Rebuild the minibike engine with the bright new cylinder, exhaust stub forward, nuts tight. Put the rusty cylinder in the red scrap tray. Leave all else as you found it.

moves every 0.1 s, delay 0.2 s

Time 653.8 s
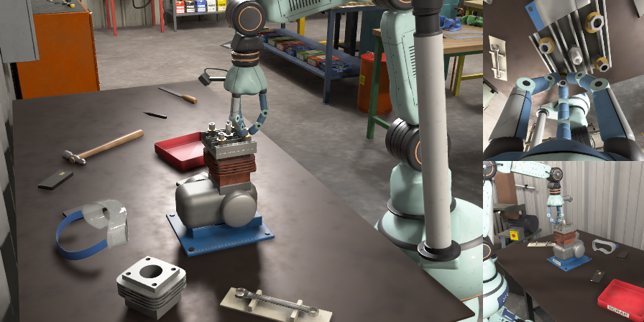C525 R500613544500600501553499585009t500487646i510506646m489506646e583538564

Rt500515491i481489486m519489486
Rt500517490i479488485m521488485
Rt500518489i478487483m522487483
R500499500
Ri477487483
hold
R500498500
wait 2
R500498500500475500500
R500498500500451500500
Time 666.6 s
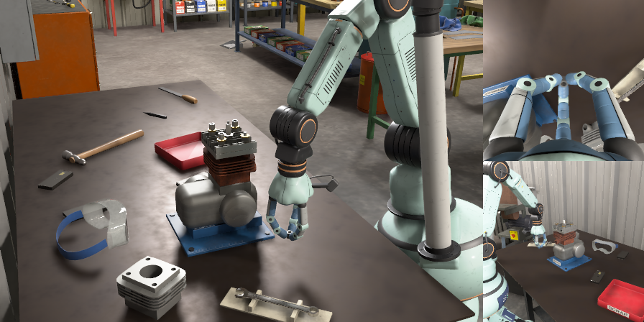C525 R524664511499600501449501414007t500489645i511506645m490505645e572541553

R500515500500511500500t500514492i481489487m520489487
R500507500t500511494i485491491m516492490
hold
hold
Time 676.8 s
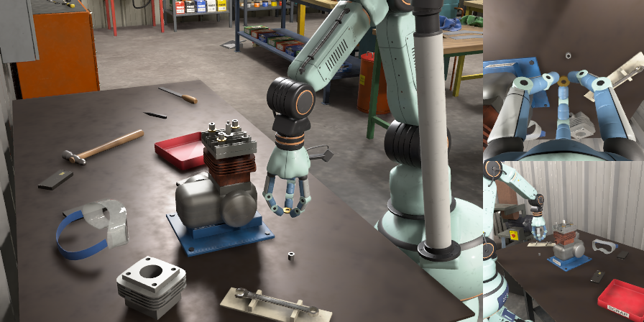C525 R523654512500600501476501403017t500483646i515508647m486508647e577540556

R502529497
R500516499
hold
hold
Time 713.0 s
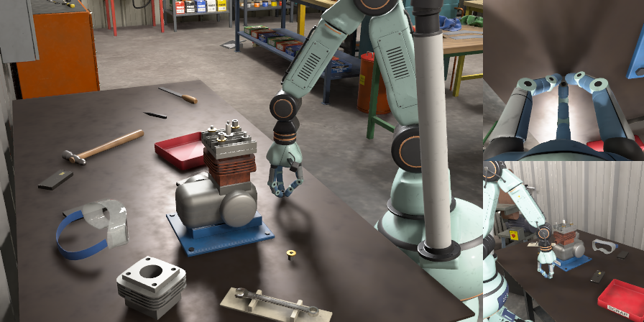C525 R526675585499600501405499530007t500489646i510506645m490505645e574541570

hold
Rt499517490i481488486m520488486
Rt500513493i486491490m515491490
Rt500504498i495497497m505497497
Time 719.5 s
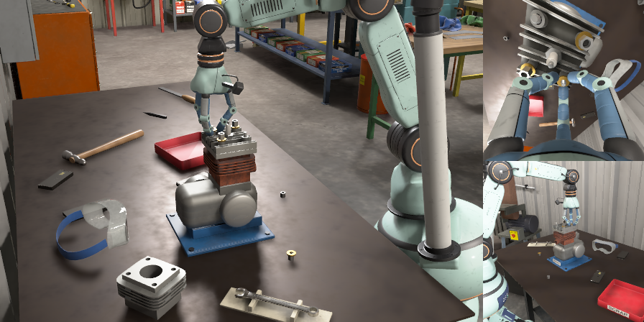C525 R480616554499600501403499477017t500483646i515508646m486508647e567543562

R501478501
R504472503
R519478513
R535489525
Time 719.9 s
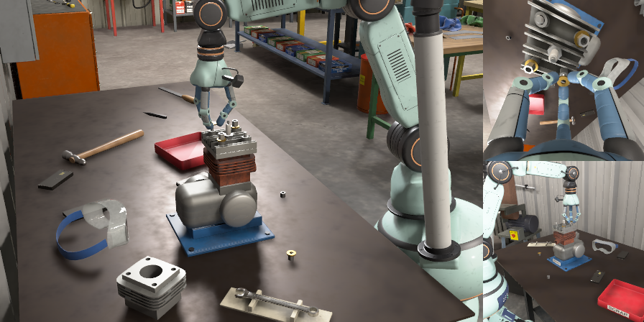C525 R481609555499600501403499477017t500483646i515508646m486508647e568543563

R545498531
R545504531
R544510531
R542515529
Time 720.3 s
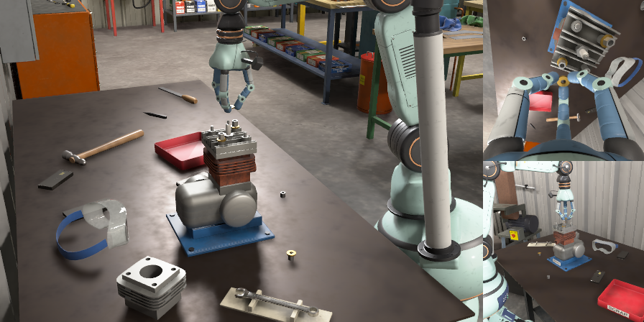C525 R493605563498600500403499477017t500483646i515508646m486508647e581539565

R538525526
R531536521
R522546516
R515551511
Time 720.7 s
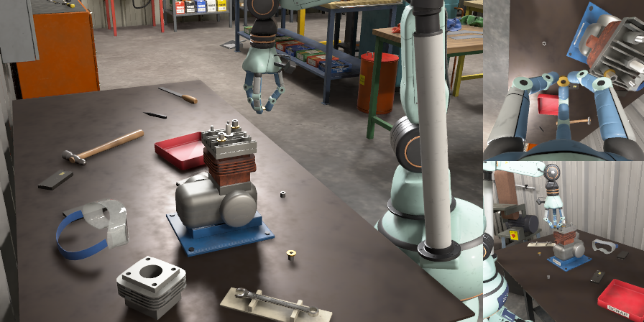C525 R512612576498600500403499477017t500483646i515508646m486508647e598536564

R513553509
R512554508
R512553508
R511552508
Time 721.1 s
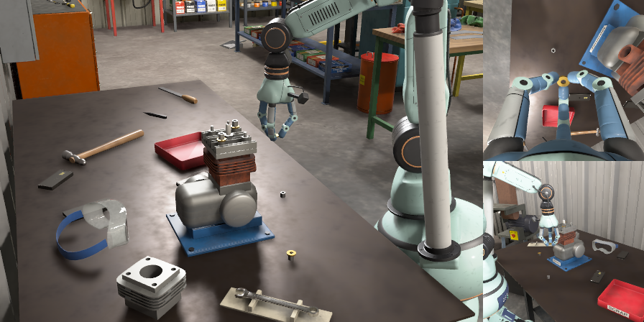C525 R521636582499600500403499477017t500483646i515508646m486508647e596536564

R510549508
R508545506
R505534503
R502523501i495498498m504496498
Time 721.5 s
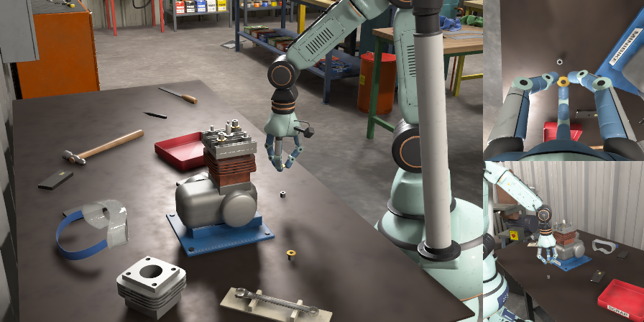C525 R525659585499600500403500477017t500483646i515508646m486508647e585538567

R500511500
hold
hold
hold
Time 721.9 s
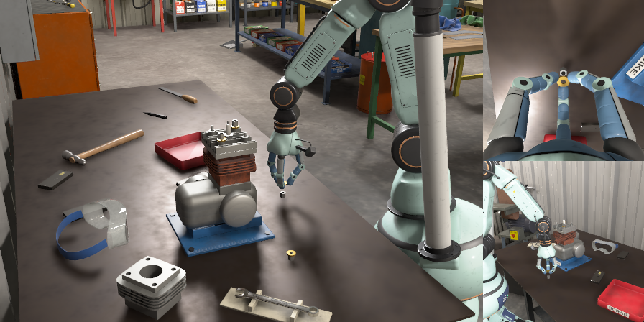C525 R526668585499600501403499477017t500483646i514508646m486508647e581539568

hold
Ri496498498m505498498
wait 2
R500505500
R500510500
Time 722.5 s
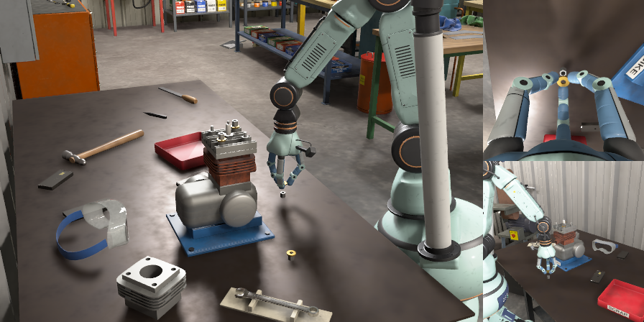C525 R526667585499600501403499477017t500483646i514508646m486508647e581539568

R500513501
R500513501
R500510500
R500506500t500503499i497498499m504498499
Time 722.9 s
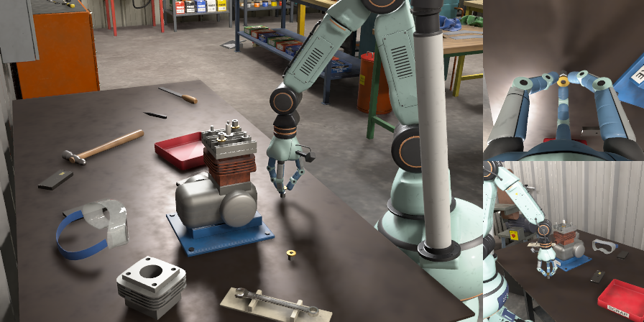C525 R526672585499600501403499477017t500483646i514508646m486508647e578540569

R500503500t500501500i499499500m501499500
Rt500499500i501501500m499500500
Rt500497500i503502500m497502500
Rt500495500i504503500m496503500
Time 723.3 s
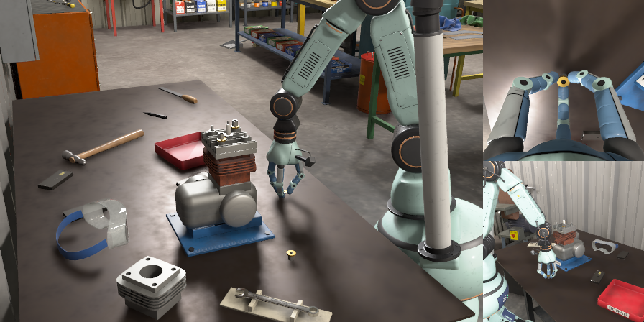C525 R526674585499600501403499477018t500483647i515508647m486508647e575541570

hold
Rm497502500
hold
hold
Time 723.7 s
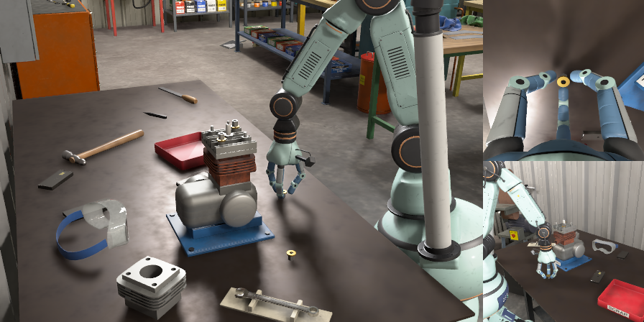C525 R526674585499600501403499477028t500478647i519511647m482511647e575541570

hold
R500494500t500503499i497498499m504498498
R500486500500502500500t500505498i495496497m507496497
R499479499500507500500t500502499i498498499m503498499
R497473497500514500500t500503499i496498498m504498498
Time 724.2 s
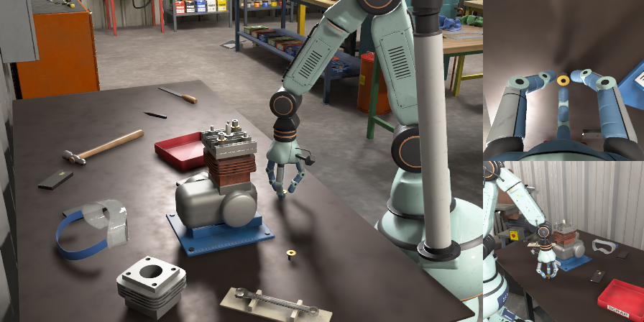C525 R526672585499600501403499477026t500479646i518511646m482510646e576540570

R494465495500524500500
R493458494500532500500m502499499
R492453493500537500500t500499501i502501502m498501502
R490450492499540500500t500500501i500500501m500500501
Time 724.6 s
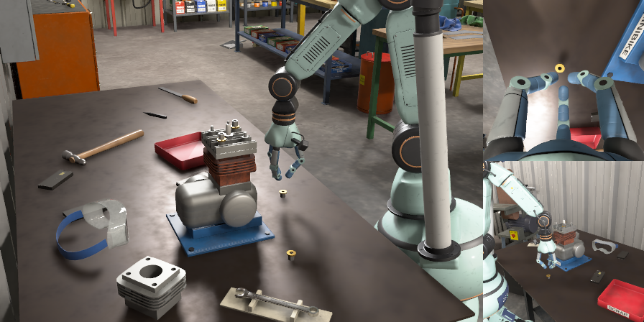C525 R524656584499600501401499512017t500483645i514508644m487508644e588537566

R490448492499542500500t500501500i499499500m501499500
R490447492499542499500t500501500i500499500m500499500
R490448492499542499500t500499501i502501501m498501501
R490448492500542500500
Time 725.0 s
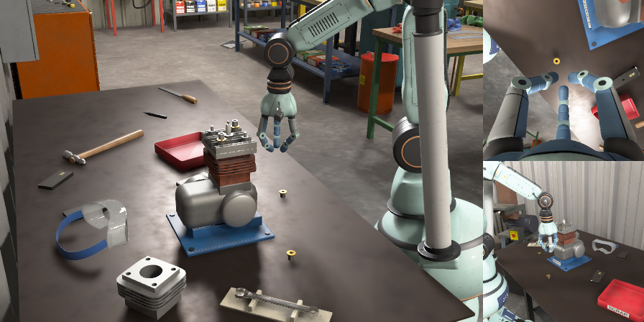C525 R520634580499600501425499566017t500483646i514508645m487508645e598536563

R487451490500542500500
R483454486499544500500
R474462479499546500500
R466473473500546500500
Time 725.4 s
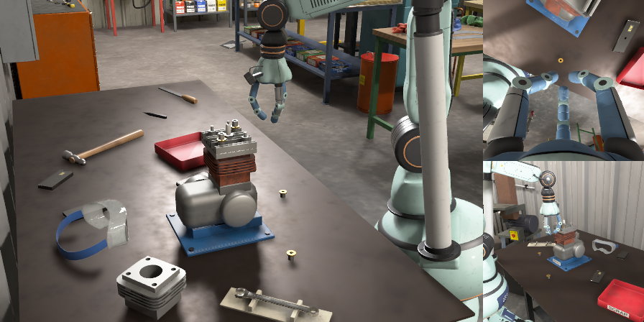C525 R515614577499600501472499596021t500481647i516509646m484509646e601535564

R462483469500543499500
R462489469499540500500
R470499475499535500500
R481508484500529500500
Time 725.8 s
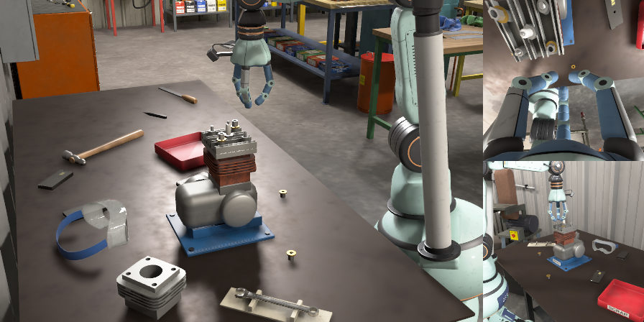C525 R501603565500600501538499593021t500481647i516509646m484509646e590537565

R490512492500521501500
R497512498500513501500
R500507500499506500500
R500503500499502500500
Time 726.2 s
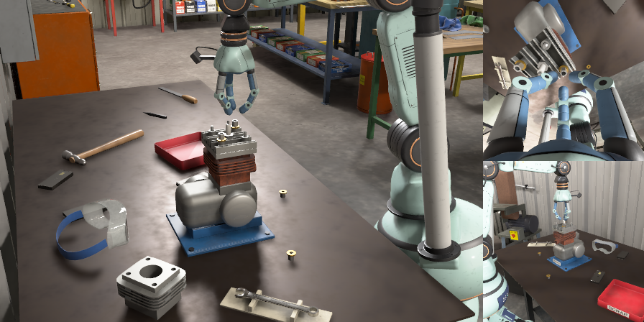C525 R493606559500600501570499572021t500481647i516509646m484509646e580539564

hold
hold
hold
R500503501500496500500
R500506501500492500500
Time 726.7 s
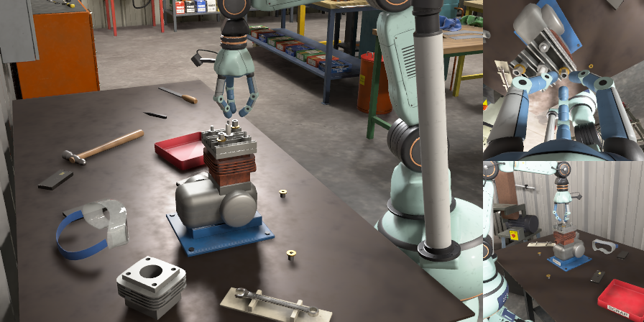C525 R493607559500600500572500569021t500481647i516509646m484509646e580539565

R500509501500491500500
R500510501500493500500
R500510500500496500500
R499508500
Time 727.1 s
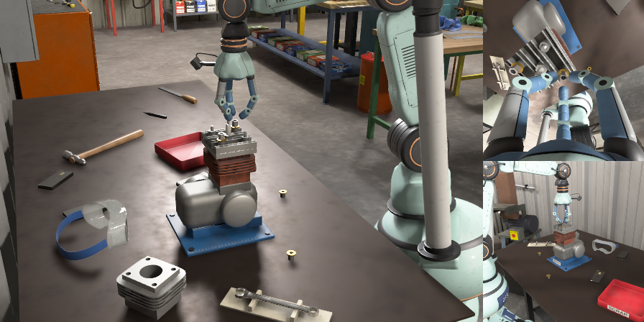C525 R494610559500600500565500576021t500481647i516509646m484509646e580539565

R500505500
hold
hold
Rt500506500i496498500m504498500
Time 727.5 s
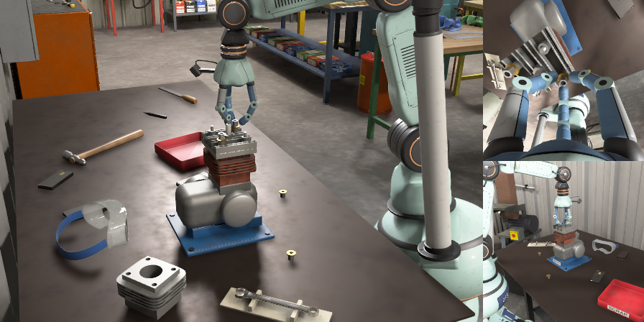C525 R493613559500600500563500578021t500481647i516509646m484509646e580539565

hold
Rt500506500i496498500
Rt500501500i499500500m501500500
Rt500508496i491495495m509494495
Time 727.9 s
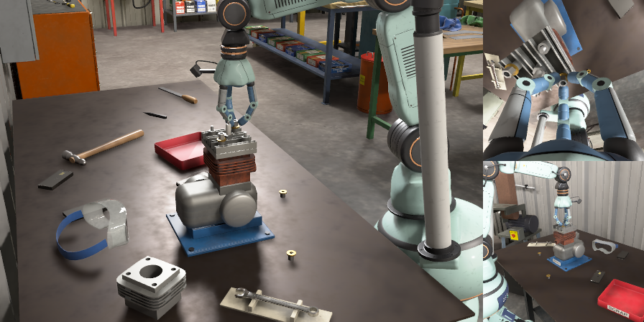C525 R493613559500600500563500578014t500486647i513508646m487508646e580539565

Rt500512494i487492492m514492492
Rt500509495i491494494m510494494
Rt500509495i490494494m512493493
Rt500511494i488493493m514492492
Rt500513493i487492492m516491490
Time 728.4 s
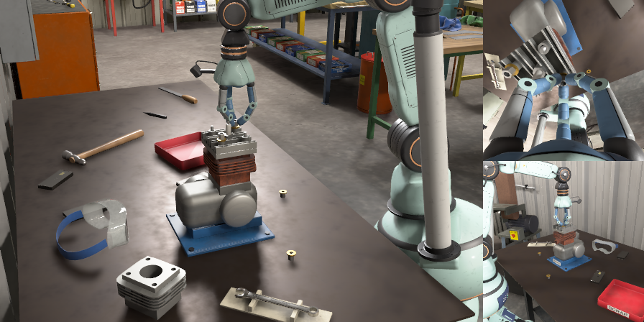C525 R493613559500600500563500578008t500488646i509506645m489506646e580539565

Ri486492491m516490490
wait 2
R499499501
hold
Rt500514492i485491490m517490488
Rt500516491i483490489m520488487
Rt500518490i481489487m522487485
Rt500518489i480488486m523486483
R500498501501488500500
R500498501501467500500i481489487m522487484
R499499500500452500500
R500499501500447500500
R500498501500457500500t500517490i483488487
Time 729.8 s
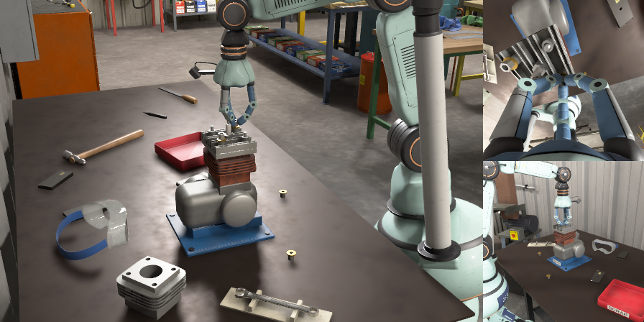C525 R493613559500600501536499593007t500489646i508506644m489505646e579539565

R500498501500480500500
hold
R500499501500499500500
hold
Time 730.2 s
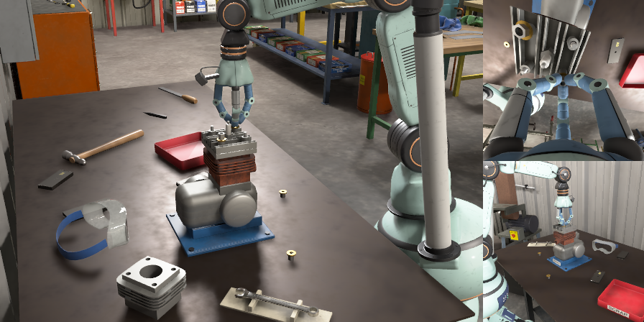C525 R493613559500600501488499599007t500488646i509505644m489505645e579539565

hold
R500498501500475500500
R500498501500450500500
R500499501500441500500
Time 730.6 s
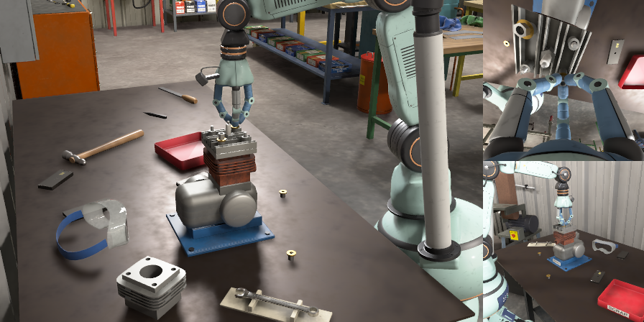C525 R493613559500600501483499599007t500488646i509505644m489505645e579539565

R500499501500441500500
R500498501500440500500
R500498502500440500500
R499499502500440500500
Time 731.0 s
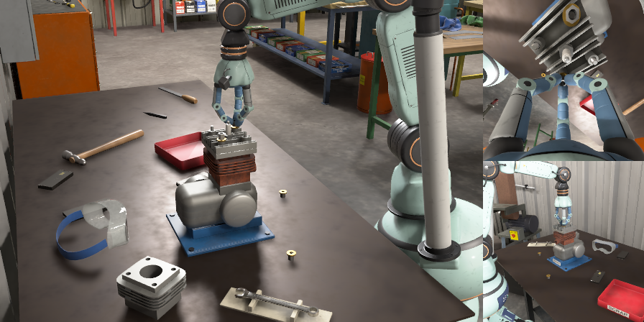C525 R493613559500600501414499551007t500488646i509505645m489505645e580539565

R499499502500440500500
R499498502500441500500
R499499502500440500500t499519489i480489486m521488485
R499499501500440501500
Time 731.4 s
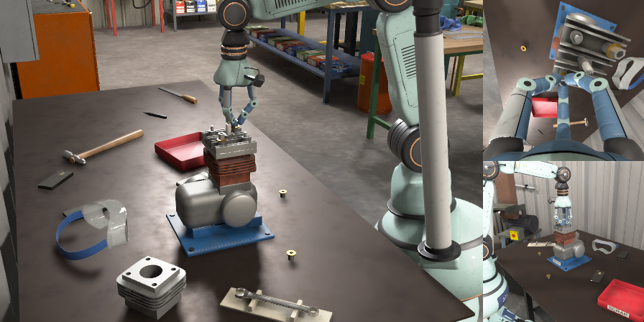C525 R494613559500600501406500465007t500488646i510505645m490506645e580539565

R499498501500441501500
R499499501500440500500
R498499501500439500500
R498499501500441500500
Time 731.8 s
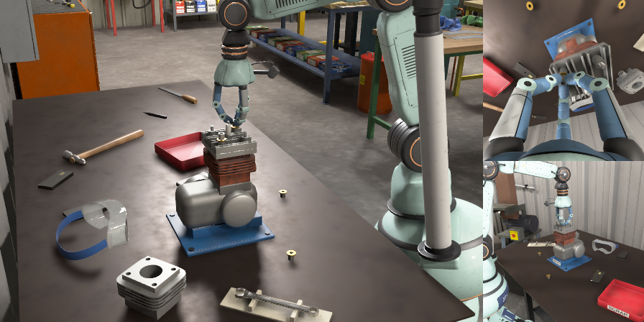C525 R494613559499600500458500409007t500489646i510505645m491506645e580539565

R499499501500440501500t500517490m519487485
R499499501500439501500
R499499501501439500500
R499499501501440500500
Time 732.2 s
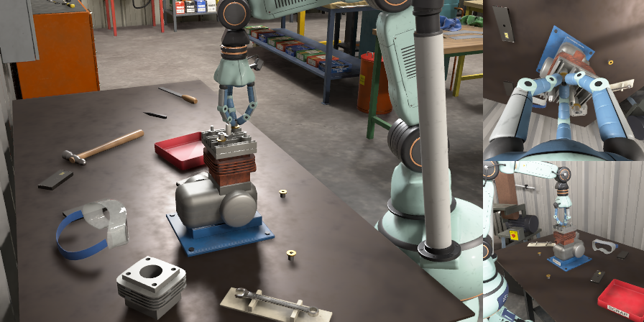C525 R494613559499600500554500416007t500489646i510506645m490507645e580539565

R499499500500444500500t500512493i485491490m516489489
R499499500500466500500t500504498i495497497m506496497
R499499501500487500500t500499500i501500500m499501500
Rt500497500i503501500m498502500
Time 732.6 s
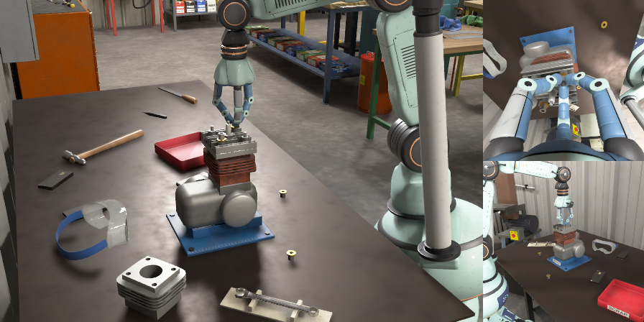C525 R494613559500600501597500477007t500489646i510506645m490507645e580539565

Rt500495500i504502500m496502500
Rt500492500i507503501m495502500
R500500500i505503501m495502500
Rm497501500
